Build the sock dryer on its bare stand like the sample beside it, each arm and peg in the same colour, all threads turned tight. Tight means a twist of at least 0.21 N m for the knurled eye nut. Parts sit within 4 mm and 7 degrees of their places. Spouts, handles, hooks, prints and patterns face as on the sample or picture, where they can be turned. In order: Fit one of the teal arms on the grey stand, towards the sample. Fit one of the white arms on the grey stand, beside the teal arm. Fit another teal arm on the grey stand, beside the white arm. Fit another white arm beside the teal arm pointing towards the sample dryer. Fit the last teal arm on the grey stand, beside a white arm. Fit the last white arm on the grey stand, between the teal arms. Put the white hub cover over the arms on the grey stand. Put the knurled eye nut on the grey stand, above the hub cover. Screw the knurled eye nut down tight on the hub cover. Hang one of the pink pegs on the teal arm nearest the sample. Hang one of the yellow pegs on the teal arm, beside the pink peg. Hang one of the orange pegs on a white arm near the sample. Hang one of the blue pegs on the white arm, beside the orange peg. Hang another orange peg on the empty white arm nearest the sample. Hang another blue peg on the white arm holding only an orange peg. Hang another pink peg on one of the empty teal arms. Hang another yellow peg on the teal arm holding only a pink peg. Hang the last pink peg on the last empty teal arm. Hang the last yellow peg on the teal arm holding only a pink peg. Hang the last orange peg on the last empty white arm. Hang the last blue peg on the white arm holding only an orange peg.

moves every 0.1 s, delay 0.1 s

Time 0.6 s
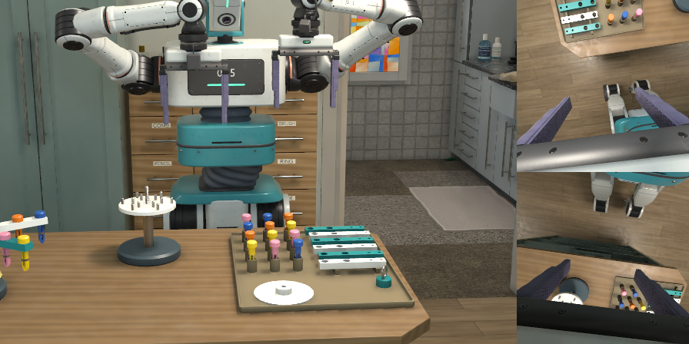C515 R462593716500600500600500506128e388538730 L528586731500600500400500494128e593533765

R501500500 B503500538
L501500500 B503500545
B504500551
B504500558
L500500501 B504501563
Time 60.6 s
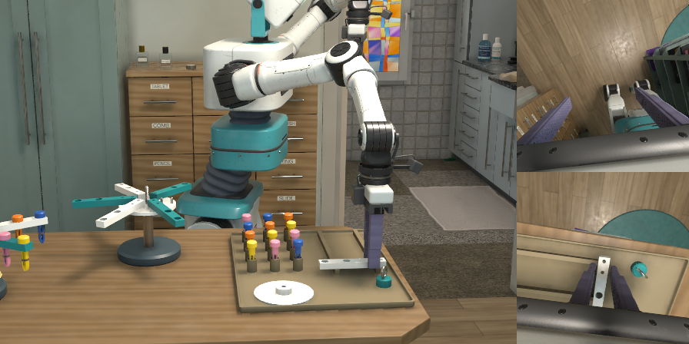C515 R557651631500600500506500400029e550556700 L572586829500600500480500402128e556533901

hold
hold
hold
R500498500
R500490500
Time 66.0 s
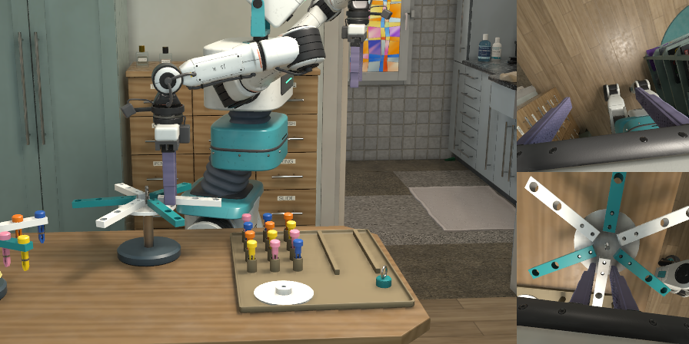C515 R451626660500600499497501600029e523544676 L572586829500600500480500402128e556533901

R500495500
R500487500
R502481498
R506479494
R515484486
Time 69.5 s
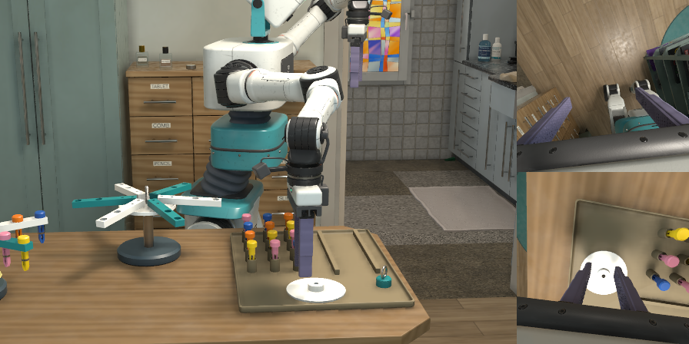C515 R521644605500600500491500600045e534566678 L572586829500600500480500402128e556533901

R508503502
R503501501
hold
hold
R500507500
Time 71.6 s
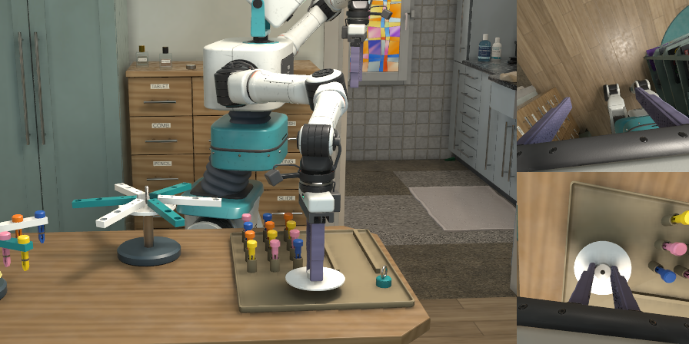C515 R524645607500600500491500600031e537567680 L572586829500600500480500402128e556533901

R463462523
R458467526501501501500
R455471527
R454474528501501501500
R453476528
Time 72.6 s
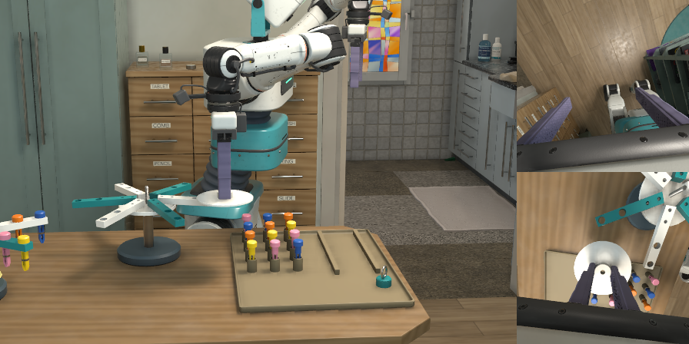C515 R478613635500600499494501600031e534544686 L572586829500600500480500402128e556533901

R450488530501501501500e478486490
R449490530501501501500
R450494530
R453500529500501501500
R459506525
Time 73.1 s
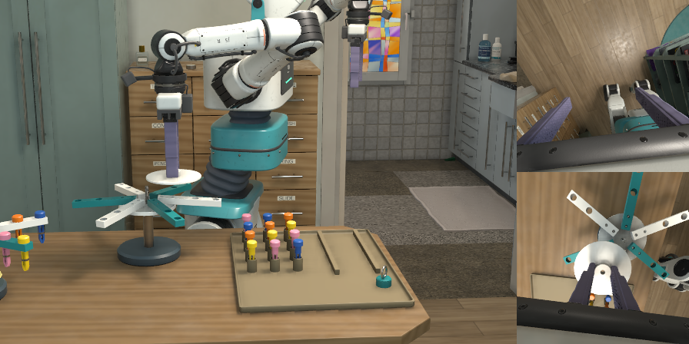C515 R451607651501600499496501600031e520536679 L572586829500600500480500402128e556533901

R472511516
R486513508
R495509503
hold
hold
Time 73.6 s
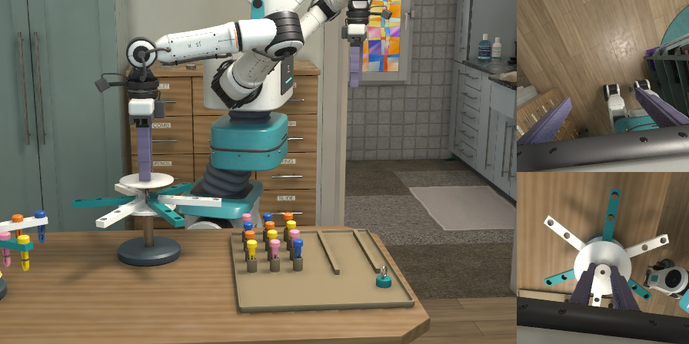C515 R438612659500600499497501600031e511536675 L572586829500600500480500402128e556533901

hold
R500501500
R500503500
R499505500
R499506500
R500506500
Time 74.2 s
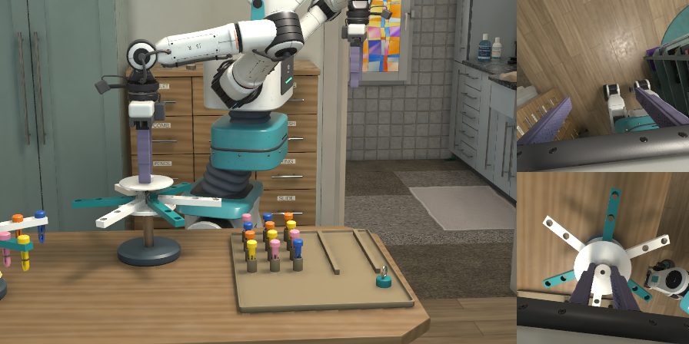C515 R438614659500600500497500600031e511537674 L572586829500600500480500402128e556533901

R500505500
R500505500
R500506500
R500506500
R500505500
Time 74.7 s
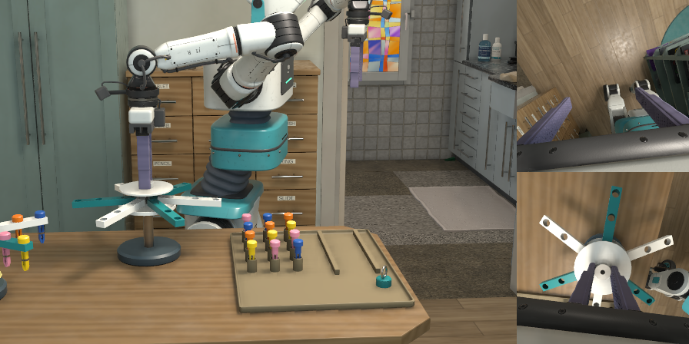C515 R438617659500600499497501600031e511537674 L572586829500600500480500402128e556533901

R500505500
R500506500
R500506500
R500504500
R499502500
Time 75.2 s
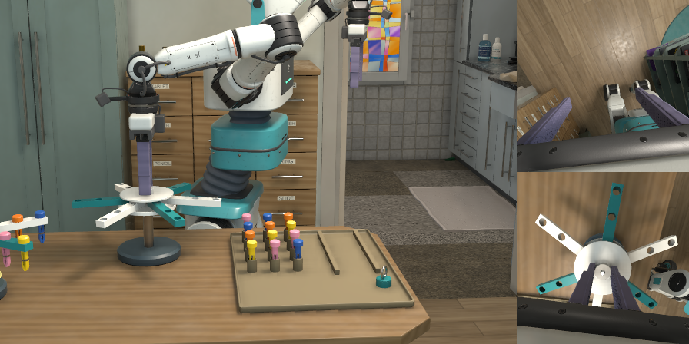C515 R438620659500600499497501600031e510538673 L572586829500600500480500402128e556533901

hold
hold
R500500500500500500514
hold
hold
hold
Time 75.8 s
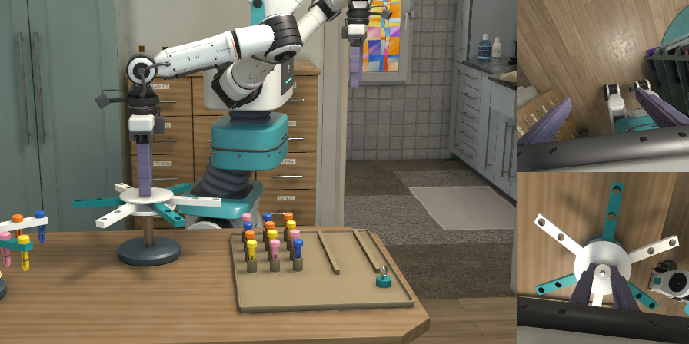C515 R438621659500600500497500600032e510538673 L572586829500600500480500402128e556533901

R500499500
R500493500
R501485499
R508482497
R517484493
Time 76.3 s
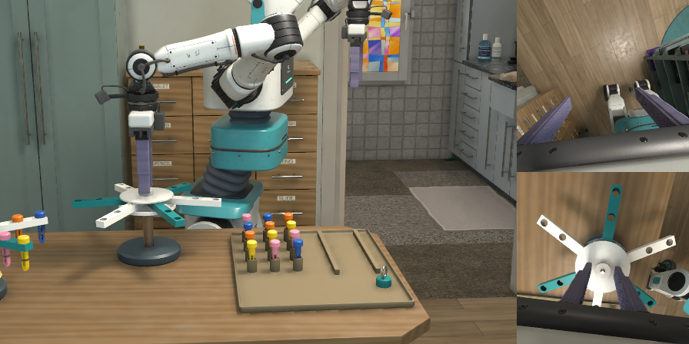C515 R438617659500600499497501600045e510537674 L572586829500600500480500402128e556533901

R531490488
R545497483500500500497
R552504480
R554508479500499499500
R554510479
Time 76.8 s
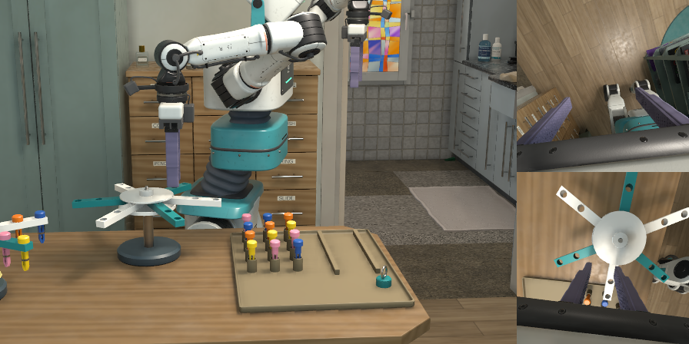C515 R456614652499600499497500600044e525538682 L572586829500600500480500402128e556533901

R554511479500499499500
R554513480
R554514480500499500500
R553514480
R553515479499499499500
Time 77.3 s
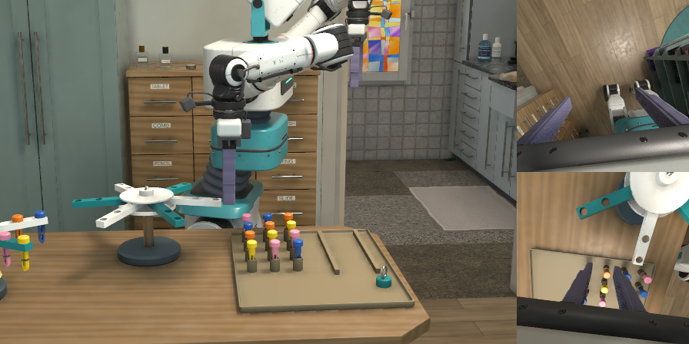C515 R486620641499600500495500600042e541545692 L572586829500600500480500402128e556533901

R553516479
R553516480500499499500
R553516480
R552517479499499499500
R552517479499499499500
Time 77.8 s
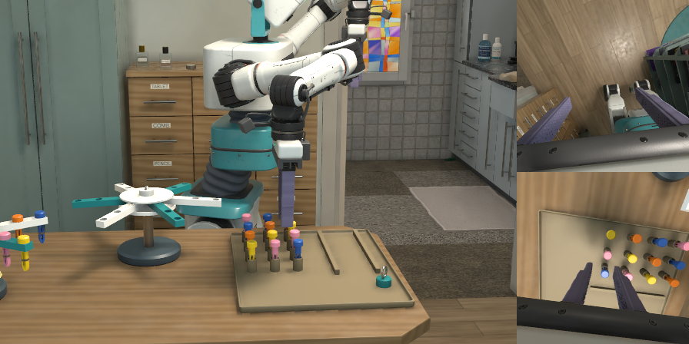C515 R515629630499600500494499600042e547554697 L572586829500600500480500402128e556533901

R552517480
R552518480500499499500
R551519479
R548518480499499499500
R545517482
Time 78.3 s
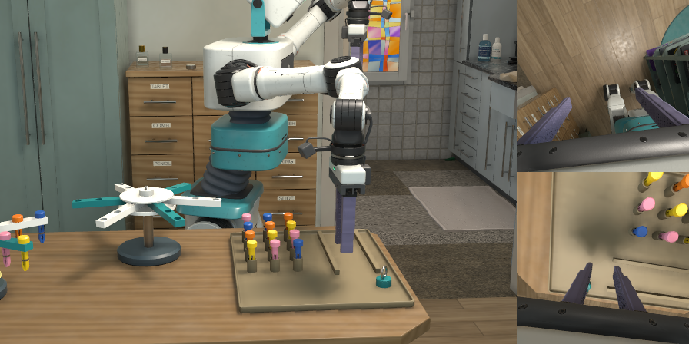C515 R543639619499600501492499600042e547564693 L572586829500600500480500402128e556533901

R534514486
R522511490
R511506493
hold
R500499499
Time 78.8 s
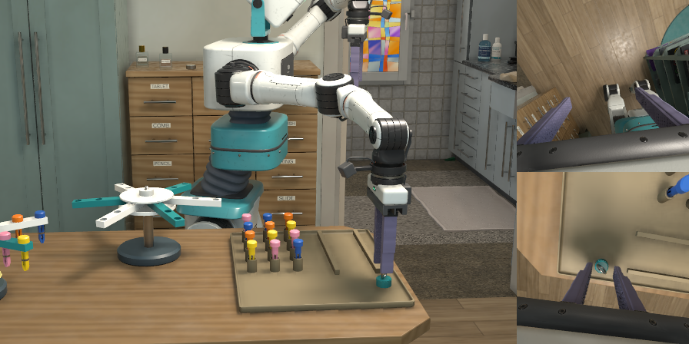C515 R560646613500600500491500600042e542571685 L572586829500600500480500402128e556533901

hold
hold
R500506499
R500513499
R500517500
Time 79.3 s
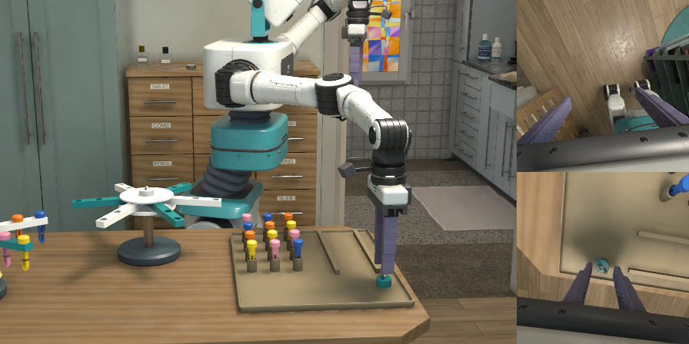C515 R560646612500600500491500600042e542572685 L572586829500600500480500402128e556533901

R500517500
R500513500
R500509500500500500460
R500504500500500500460
R500501500500500500460
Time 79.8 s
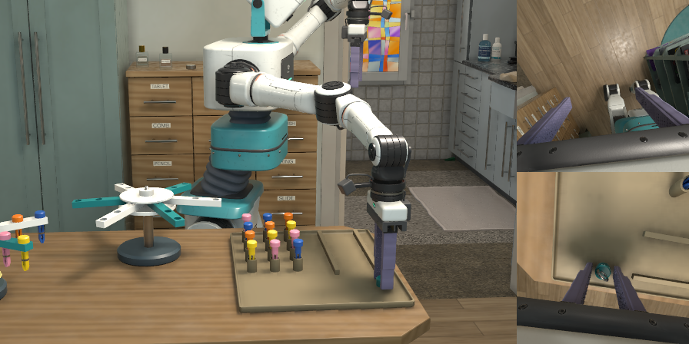C515 R560654612500600500491500600042e541576685 L572586829500600500480500402128e556533901

R500500500500500500466
R500499500
R500492500
R499483501
R493473504500497500500
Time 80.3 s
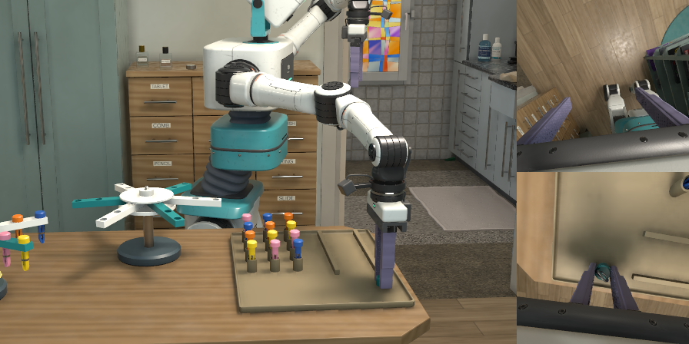C515 R560653612500600500491500600029e541575685 L572586829500600500480500402128e556533901

R483466507500494501500
R470465511500487501500
R459468515500479500500
R452473518500472500500e507470517
R449477520501468501500e503472515
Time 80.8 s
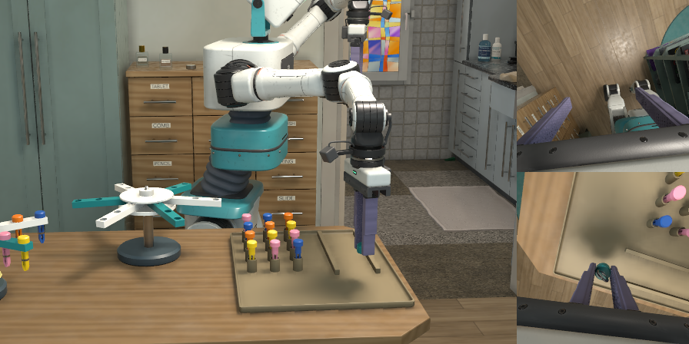C515 R548636617501600499472501596029e547563693 L572586829500600500480500402128e556533901

R448480520501467502500e499474510
R447481520501466502500e496475507
R447483520500466501500
R446485520500466501500
R446486520501466501500
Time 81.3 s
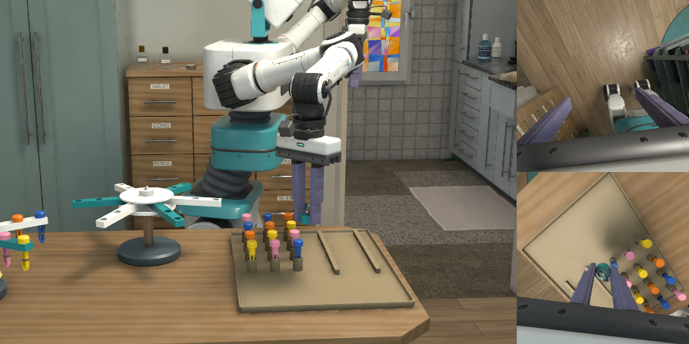C515 R520625628501600499422501562029e546548698 L572586829500600500480500402128e556533901

R445487520501466501500
R446488520500467501500
R446489520500467501500
R446489520501466501500
R446490521501466501500
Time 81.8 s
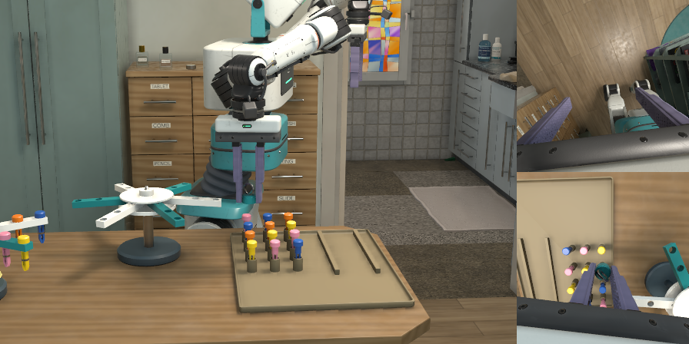C515 R490618639501600499400501504029e536534696 L572586829500600500480500402128e556533901

R446491521500466501500
R445492521500466501500
R445493520500467501500
R446494520500468501500
R448496519501474501500
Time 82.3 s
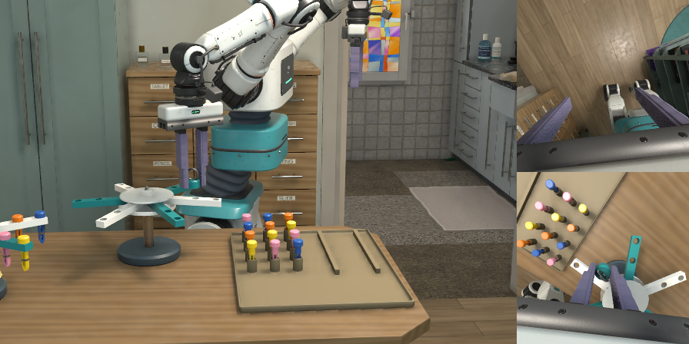C515 R461614651501600499417501444029e517520692 L572586829500600500480500402128e556533901

R452497518501482501500
R463500513500490501500e475496493
R476503509500496501500e489504489
R488503504e498507491
Re501504496
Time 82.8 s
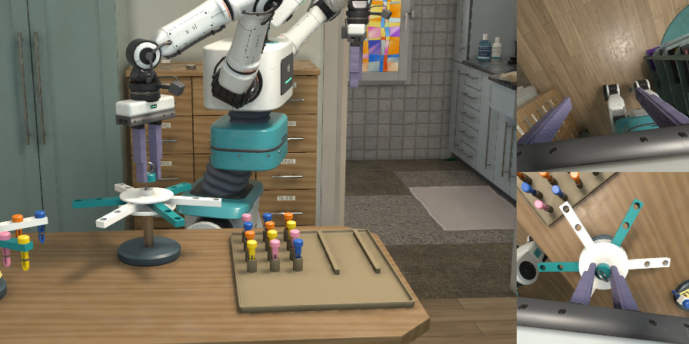C515 R439613659501600500437501422029e500515688 L572586829500600500480500402128e556533901

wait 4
R500500500
hold
hold
R501501500500499500500
R501502500500496500500
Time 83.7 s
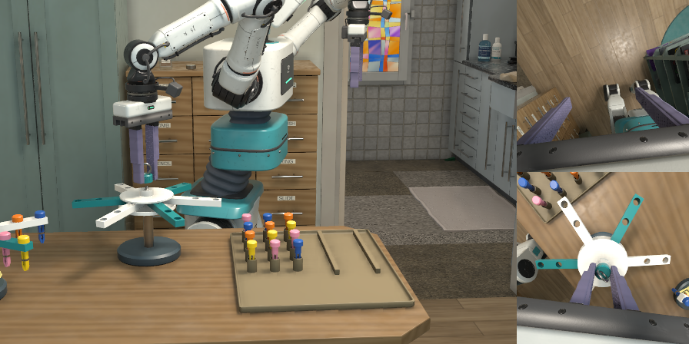C515 R438614659500600500437500422029e501516687 L572586829500600500480500402128e556533901

R501503500500495500500
R500504500500496500500
R500504500500497500500
R500505500
R500505500
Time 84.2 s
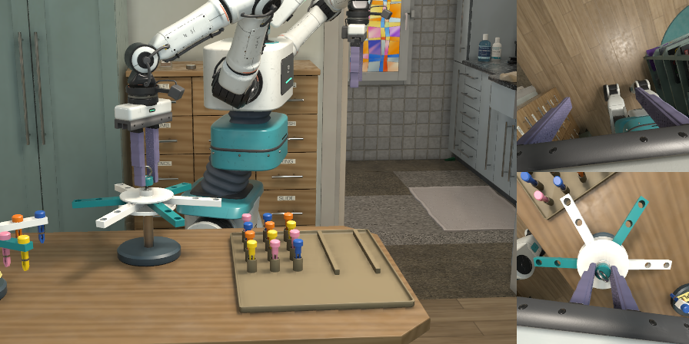C515 R438615659500600500442500418029e500516688 L572586829500600500480500402128e556533901

R500506500
R500505500
hold
hold
R499502500500513500500
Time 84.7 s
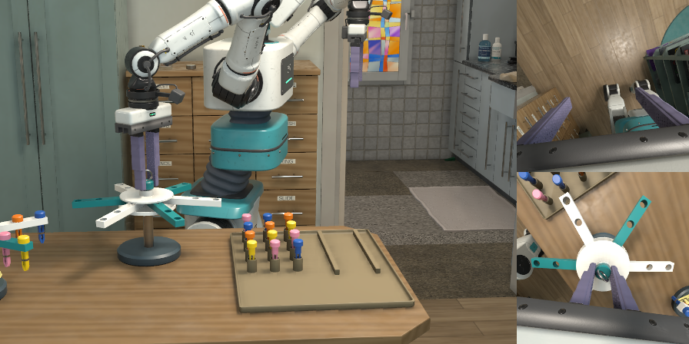C515 R438617659500600500443500418029e499516687 L572586829500600500480500402128e556533901

R499502500500528500500
R499502500500540500500
R499502500500548500500
R499502500500552501500
R499502500500552501500
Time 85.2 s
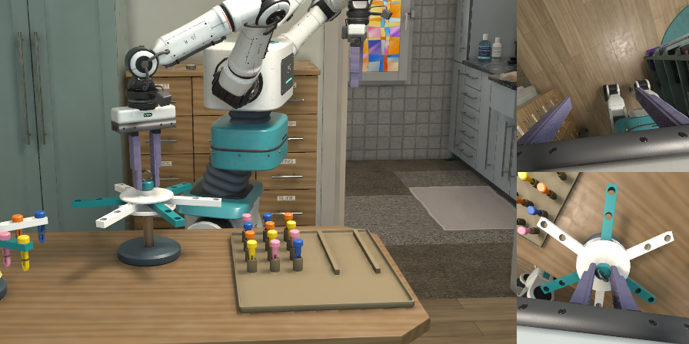C515 R438617659501600500408501460029e503522683 L572586829500600500480500402128e556533901

R499502500500552500500
R499502500500553500500
R499502500500553500500
R499502500500553500500
R499502500500553500500
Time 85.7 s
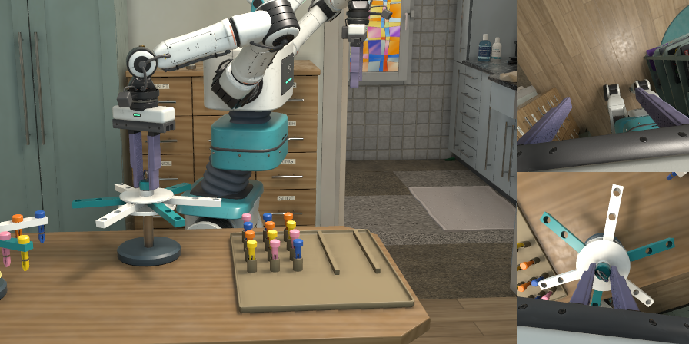C515 R438617659500600500415501553029e509532676 L572586829500600500480500402128e556533901

R499502500500553500500
R499502500500553500500
R499502500500553500500
R499502501500553501500
R500502500500552501500
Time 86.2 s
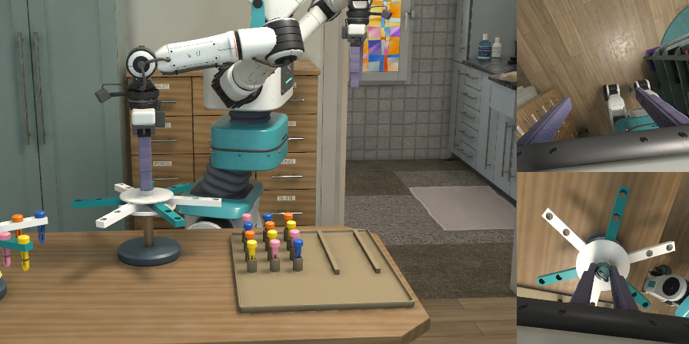C515 R438617659500600500497500600029e511541672 L572586829500600500480500402128e556533901

R500501500500552500500
R500501500500553500500
R500501500500553500500
R500501500500552500500
R500500500500552500500
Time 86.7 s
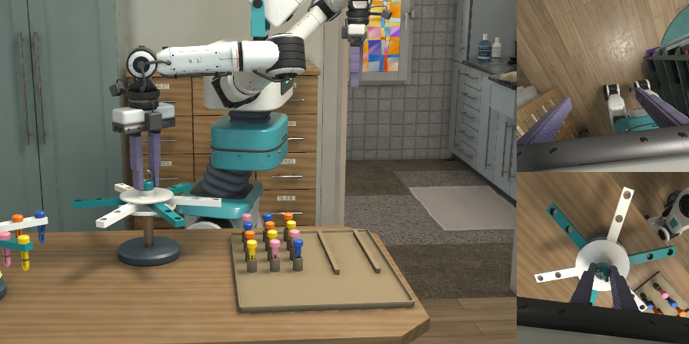C515 R438617659500600500581500558029e513548669 L572586829500600500480500402128e556533901

R500500500500552500500
R500500500500552501500
R500500500500552501500
R500500500499552501500
R500499500500551501500
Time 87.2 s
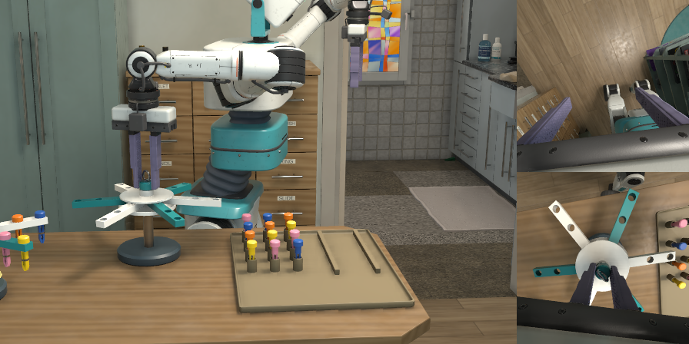C515 R438617659500600501594500465029e513554668 L572586829500600500480500402128e556533901

R500499500500544500500
R500499500500534500511
R500499500500519500500
R499499500500507500500
hold
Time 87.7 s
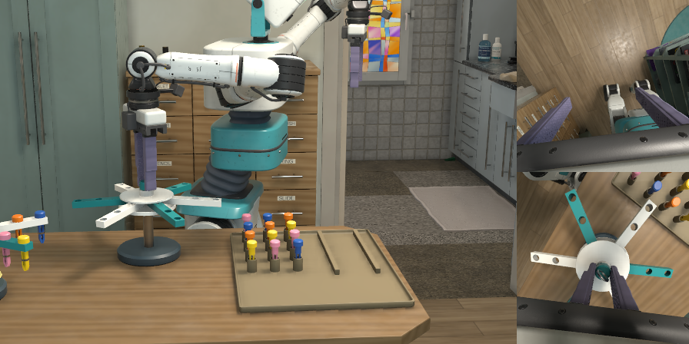C515 R438617659500600500549500413037e512558667 L572586829500600500480500402128e556533901

hold
hold
R501500501500486500500
R501500501500472500500
R500500500500460500500
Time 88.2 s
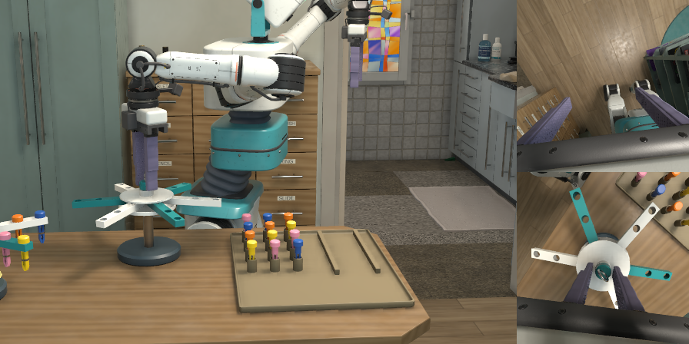C515 R438617660500600500560500420040e512558667 L572586829500600500480500402128e556533901

R500500500500452500500
R500500500500449500500
R500500500500448500500
R499500499500448501500
R500500500500448500500
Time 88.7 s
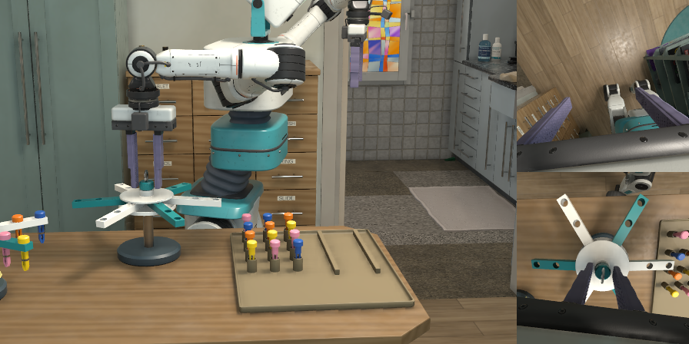C515 R438617660500600500600500498040e513553668 L572586829500600500480500402128e556533901

R500500500501448500500
R500500500500448500500
R500500500500448501500
R500500500500448501500
R500500500500448500500
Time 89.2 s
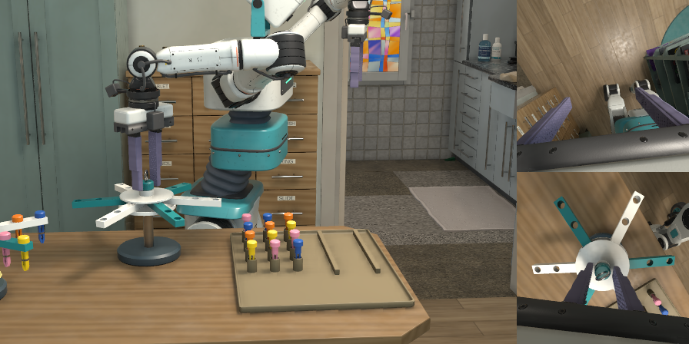C515 R438617659500600500558500582040e513547670 L572586829500600500480500402128e556533901

R500500500500448500500
R500500500500448500500
R500499500500448500500
R500499499500448500500
R500500500500448500500
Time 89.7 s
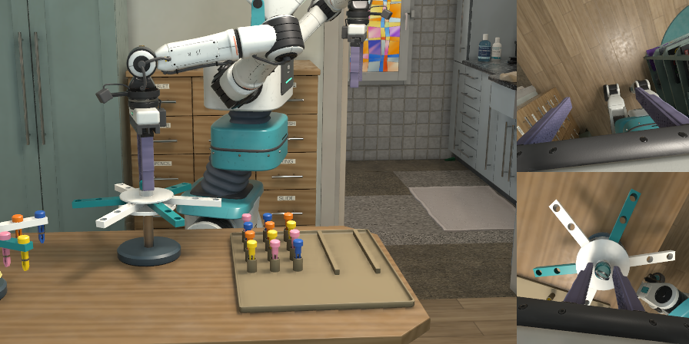C515 R438617659500600500464501593040e511539673 L572586829500600500480500402128e556533901

R500500500500447500500
R500500500500448501500
R500500500500448501500
R500500500500448500500
R500500500500448500500
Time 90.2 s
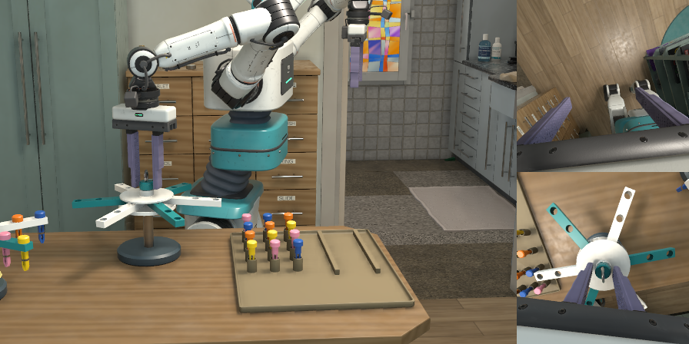C515 R438617659500600500402500521040e508530678 L572586829500600500480500402128e556533901

R500500500500448500500
R500500500501448500500
R500500500500449500500
R500500500500456500500
R500500501500466500500
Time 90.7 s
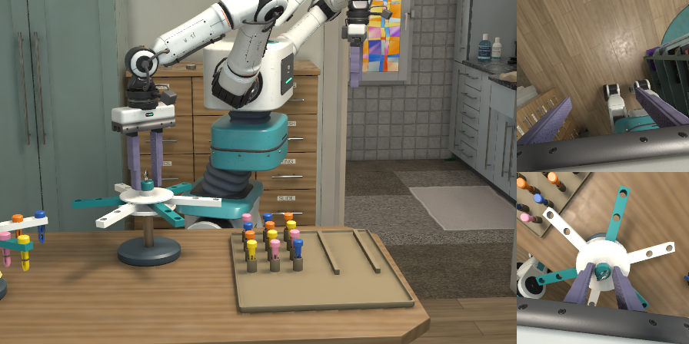C515 R438617659501600500427500432040e502519685 L572586829500600500480500402128e556533901

R500500500500481500500
hold
hold
R500500500500500501460
hold
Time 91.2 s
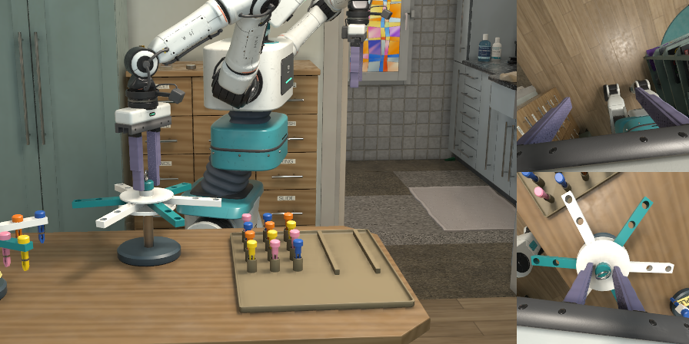C515 R438617659501600500445500416040e499516688 L572586829500600500480500402128e556533901

hold
hold
hold
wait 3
R500500500500514499500
R500500500500528499500
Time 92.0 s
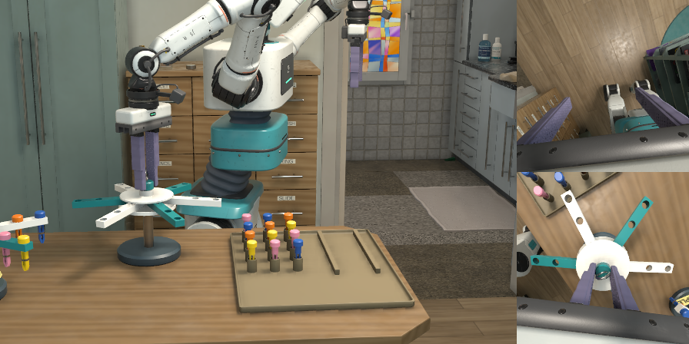C515 R438617659500600500445500416028e499516688 L572586829500600500480500402128e556533901

R500500500500540500500e514517486
R500500500500548500500
R500500500500551500500
R500500500500551500500
R500500500500552500500
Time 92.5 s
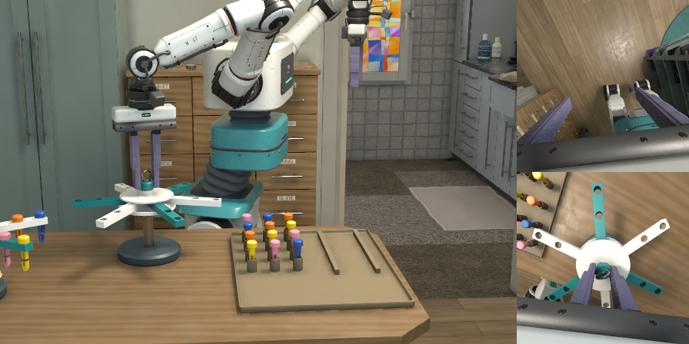C515 R438617659500600500403500477028e505524681 L572586829500600500480500402128e556533901

R500500500500552500500
R500500500500552500500
R500500500500552500500
R500500500500552500500
R500500500500552500500
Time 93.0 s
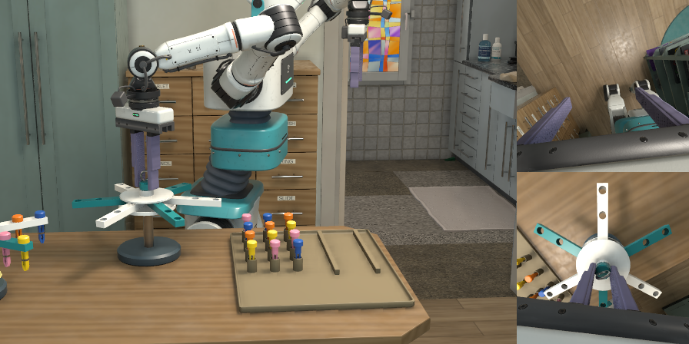C515 R438617659500600500426500568028e510534675 L572586829500600500480500402128e556533901

R500500500499552500500
R500500500499552500500
R500500500500553500500
R500500500500553500500
R500500501499552500500
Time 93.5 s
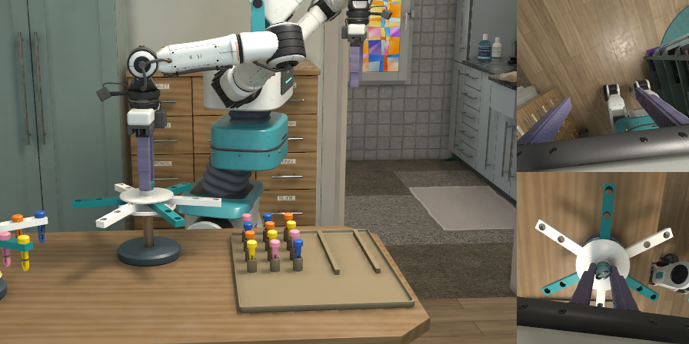C515 R438617659500600500516500599028e512543671 L572586829500600500480500402128e556533901

R499500501499552500500
R499500501500552500500
R500500501500552500500
R500500501500552501500
R500500501500552500500
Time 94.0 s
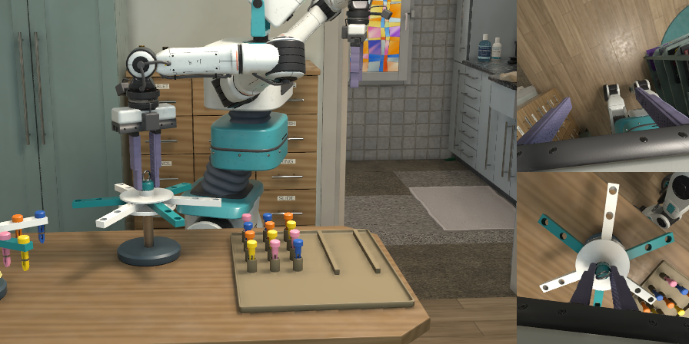C515 R438617659500600500591500542028e513550669 L572586829500600500480500402128e556533901

R500500501500553500500
R500500501500553500500
R500500501500552500500
R500500501501551500500
R500500501500544500500
